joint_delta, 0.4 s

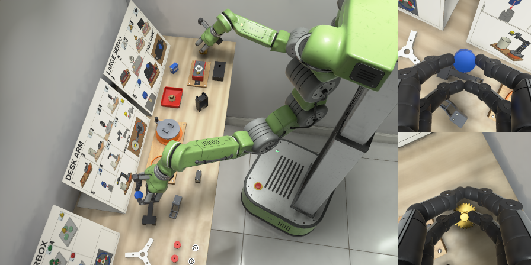R joints -9 -2 43 60 150 82 -101, 649 -130 55, 54 -2 -84, -3 -100 1, 0, tips 18 -5 145, 18 5 145, -18 10 146, -18 -11 146. L joints 55 -8 59 65 153 101 -128, 416 638 154, 37 39 -85, 73 -68 0, 23, tips 18 19 146, 18 -20 146, -18 -7 142, -18 7 142. Torso joints 728. Base. Camera 14 884 1276, 28 -42 -86, -86 -51 -3

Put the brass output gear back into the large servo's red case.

R500494529512485545479500t500499500i500500499m500495498r500505498 L500500500500500500500485t500488495i503516495m500502499r500498499 B500500500
